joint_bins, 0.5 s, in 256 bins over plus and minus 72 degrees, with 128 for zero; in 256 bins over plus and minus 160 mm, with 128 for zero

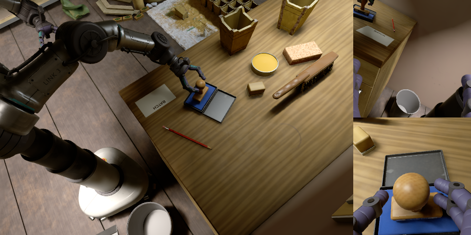R joints 97 -4 -18 56 131 51 35, 439 -358 76, 5 -82 -58, -100 -4 -3, 39, tips 0 -26 96, 8 24 97, -8 24 97. L joints 112 40 21 96 33 -67 -34, 301 105 155, -19 -96 -19, -94 12 33, 83, tips 0 50 96, 8 -49 97, -8 -49 97. Torso joints 397. Camera 105 -571 628, 32 33 -89, 57 -82 -10

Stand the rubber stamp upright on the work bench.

128 128 128 128 128 128 128 172 128 127 128 128 131 128 128 132 128 128 128 128 128 128 128 128 255 128 128 128 128 128 128 128 128 128 128
